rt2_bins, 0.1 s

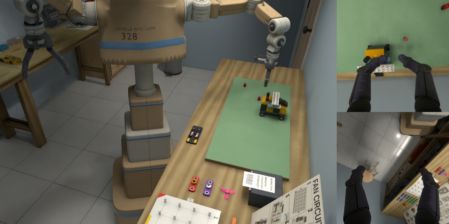R 403 -369 435, 0 0 -100, 0 100 0, 126, tips 0 -74 146, 0 74 147. L 140 638 168, -1 0 -100, -86 51 1, 24, tips 0 21 146, 0 -20 147. Base. Camera 1369 -84 892, -81 13 -57, 16 99 0

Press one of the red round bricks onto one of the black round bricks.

0 128 128 128 128 128 128 0 128 128 128 128 128 128 108 127 128 128 128 125 206 128 128 128 128 128 128 128 128 128
